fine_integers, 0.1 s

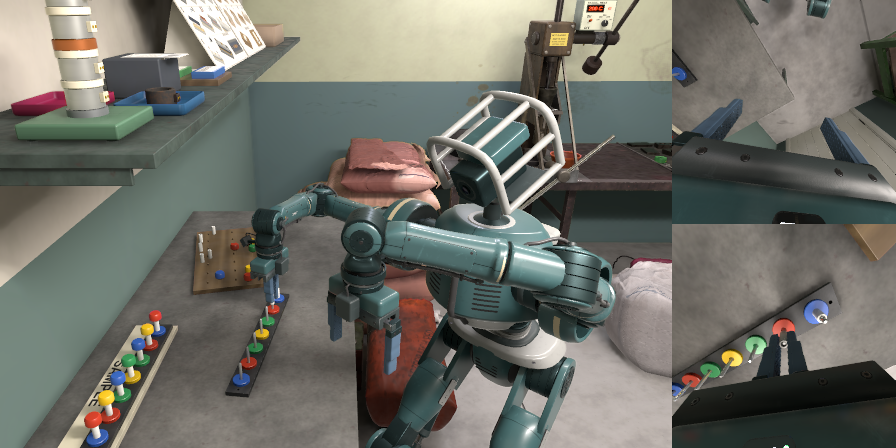R 324 -427 57, 0 -1 -100, -94 -34 1, 11. L 492 43 232, 0 0 -100, 0 100 0, 110. Base. Camera 1004 509 752, -64 -66 -40, -72 70 0
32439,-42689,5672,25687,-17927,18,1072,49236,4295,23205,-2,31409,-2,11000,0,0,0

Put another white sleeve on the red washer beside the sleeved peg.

32436,-42678,4570,25694,-17924,40,777,49239,4287,23199,-2,31412,3,11000,2,-6,2
